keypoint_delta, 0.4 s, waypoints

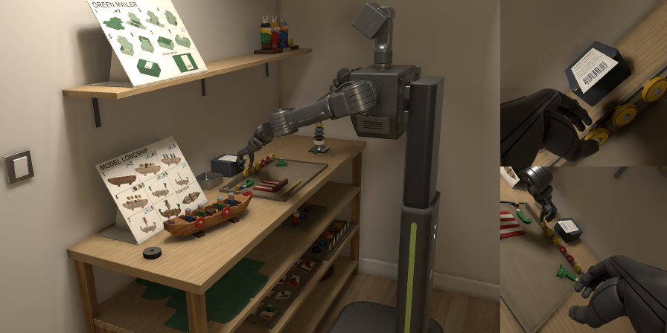R 323 480 2225, 0 100 0, -97 0 25, 18, tips 12 24 105, 20 54 105, 5 55 105, -8 34 55, -18 33 50. L -46 670 2085, -3 100 2, 88 4 -48, 20, tips 13 -23 105, 20 -55 105, 5 -55 105, -8 -34 56, -18 -33 50. Base. Camera 1574, -1 30 95, 100 4 0

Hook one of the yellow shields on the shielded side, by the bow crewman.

R500500500504500499496500501t500500500i500500501m500500500r500500500l500500500 L500508500503500497495499502t500501500i500500500m500500500r500500499l499500499 B500500500
